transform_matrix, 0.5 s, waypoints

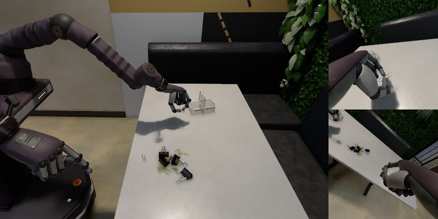R 539 -401 216, 0 0 -100, 100 0 0, 0, tips 35 89 106, 29 118 141, 6 32 67, -9 29 61, -21 30 56. L 872 61 82, 28 -25 -93, -84 -53 -11, 0, tips 17 -30 122, 17 -51 123, 7 -36 72, -9 -34 63, -22 -34 57. Camera 827 -711 634, -4 82 -57, 100 4 -1
right matrix: -0.002 1.000 -0.002 0.539 1.000 0.002 0.004 -0.401 0.004 -0.002 -1.000 0.216; gripper: 0.000; thumb: 0.035 0.089 0.106; index: 0.029 0.118 0.141; middle: 0.006 0.032 0.067; ring: -0.009 0.029 0.061; little: -0.021 0.030 0.056
left matrix: 0.462 -0.841 0.282 0.872 -0.810 -0.530 -0.251 0.061 0.361 -0.112 -0.926 0.082; gripper: 0.000; thumb: 0.017 -0.030 0.122; index: 0.017 -0.051 0.123; middle: 0.007 -0.036 0.072; ring: -0.009 -0.034 0.063; little: -0.022 -0.034 0.057

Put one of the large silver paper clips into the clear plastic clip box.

right matrix: -0.002 1.000 -0.002 0.539 1.000 0.002 0.004 -0.400 0.004 -0.002 -1.000 0.216; thumb: 0.035 0.089 0.105; middle: 0.006 0.031 0.067; little: -0.021 0.030 0.057
left matrix: 0.624 -0.494 0.606 0.915 -0.385 -0.869 -0.311 0.162 0.680 -0.040 -0.732 0.088; thumb: 0.017 -0.031 0.121; index: 0.018 -0.048 0.122
